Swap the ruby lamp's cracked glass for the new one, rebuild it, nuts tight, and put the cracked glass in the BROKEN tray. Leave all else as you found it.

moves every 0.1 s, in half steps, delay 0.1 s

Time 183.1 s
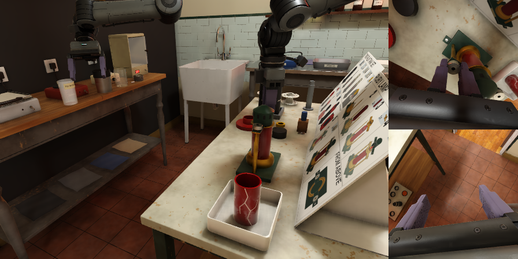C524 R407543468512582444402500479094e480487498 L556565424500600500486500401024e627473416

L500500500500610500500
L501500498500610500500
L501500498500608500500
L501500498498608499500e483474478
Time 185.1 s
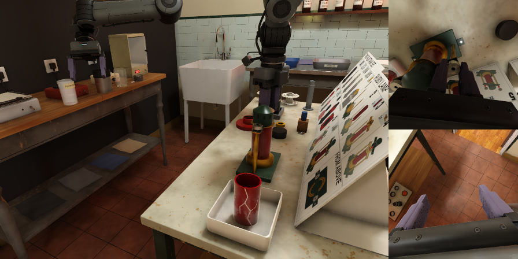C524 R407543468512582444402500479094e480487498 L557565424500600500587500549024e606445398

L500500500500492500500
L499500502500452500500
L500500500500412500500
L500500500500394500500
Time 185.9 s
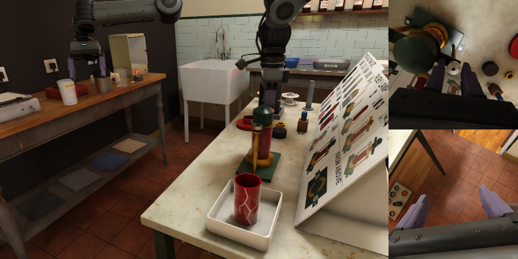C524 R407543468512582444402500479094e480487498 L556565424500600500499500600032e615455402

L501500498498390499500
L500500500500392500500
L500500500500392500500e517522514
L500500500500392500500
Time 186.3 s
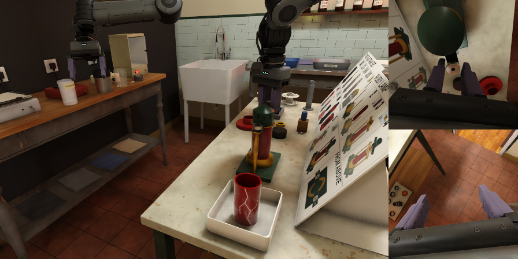C524 R407543468512582444402500479094e480487498 L556565424500600500431500573032e619459405

L497500501500390500500
L502502501500392500500
L500500500498392499500
L500500500498390499500
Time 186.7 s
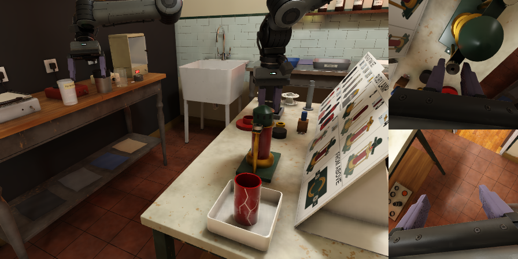C524 R407543468512582444402500480094e480488498 L556565424500600500400500497032e623465409

L500500500500392500500
L501500498500392500500e510518518
L500500500500390500500
L499500502500390500500
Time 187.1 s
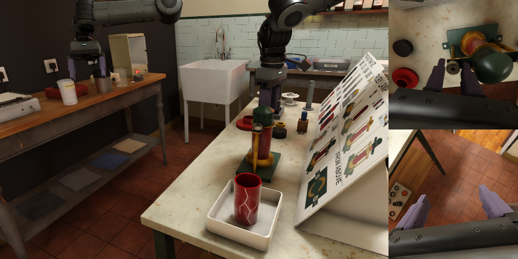C524 R407543469512582444402500480094e480487498 L557565424500600500435500424032e626470413

L502502501500392500500
L500500500500392500500
L500500500500392500500
L497500501500392500500e503520521
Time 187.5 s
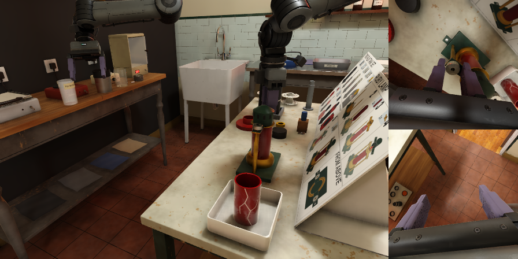C524 R407543468512582444402500479094e480487498 L557565424500600500525500403032e628476420

L499500502500390500500
L500500500500390500500
L500502500500400500489
L500502500500438500500
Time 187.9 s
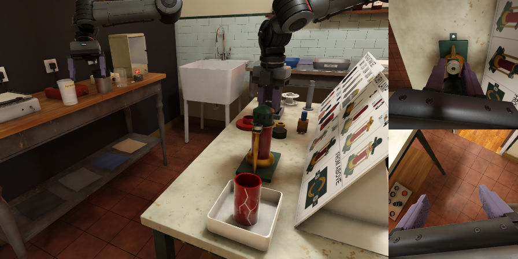C524 R407543468512582444402500479094e480487498 L556565424500600500584500445032e629480424

L500500500
hold
L500500500500500500500
L500500500500500500495
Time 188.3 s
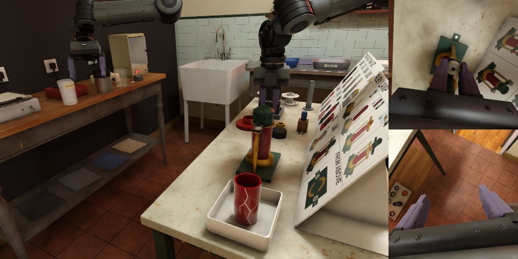C524 R407543468512582444402500479094e480487498 L557565424500600500595500470024e629482426

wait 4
L500500500500546500500
L500500500500594500500
L500500500500608500500e494474468
L500500500500608500500
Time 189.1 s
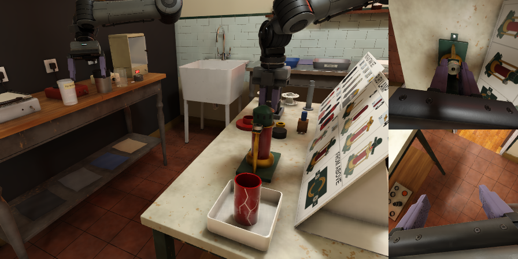C524 R407543468512582444402500479094e480487498 L556565424500600500579500439024e629480424

L500500500500610500500
L500500500500610500500
L500500500500608500500
L500500500500608500500
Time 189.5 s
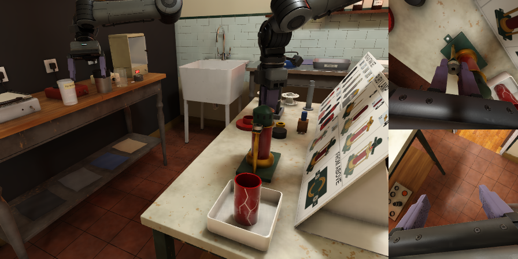C524 R407543468512582444402500479094e480487498 L556565424500600500506500400024e627474418

L500500500500610500500
L500500500500608500500e487474475
L500500500500608500500
L500500500500610500500
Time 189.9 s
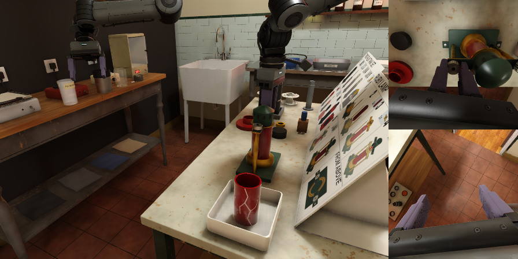C524 R407543468512582444402500479094e480487498 L556565424500600500430500428024e625469413

L500500500500610500500
L498500499500608500500
L498500499500608500500
L498500499500610500500e483470478
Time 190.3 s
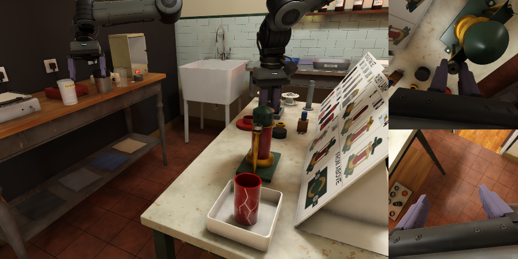C524 R407543468512582444402500479094e480487498 L557565424500600500400500504024e622464409

L498500499500610500500
L498500499500608500500
L498500499500608500500
L498500499500608500500
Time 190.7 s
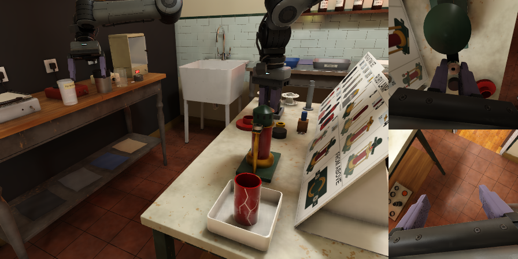C524 R407543468512582444402500479094e480487498 L557565424501600500445500584024e617457403

L498500499502610501500
L498500499502610501500
L498500499500608500500e472466484
L498500499500608500500
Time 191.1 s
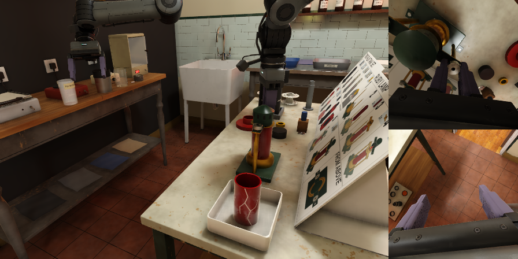C524 R407543468512582444402500479094e480487498 L557565424500600500516500599024e613453401

L498500499500610500500
L498500499500602500510
L498500499500562500508
hold
